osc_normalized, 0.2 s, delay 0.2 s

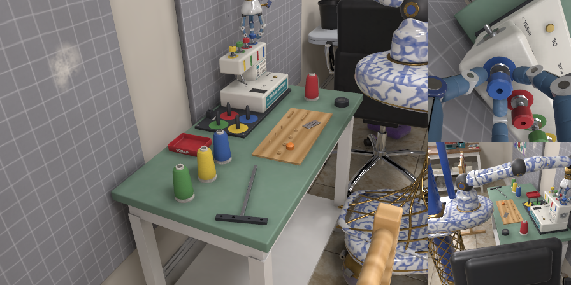R 700 -76 995, 0 1 -100, -51 86 0, 33, tips 0 -24 147, 21 13 147, -21 13 147. Base. Camera -97 1457 1470, 49 -71 -50, -85 -52 -10

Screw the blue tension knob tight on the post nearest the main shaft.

[0.001, 0.002, -0.001, -0.013, 0.006, 0.481, 0.54, 0.000, 0.000, 0.000, 0.000, 0.000, 0.000, 0.000, 0.000, 0.000, 0.000, 0.000, 0.000]
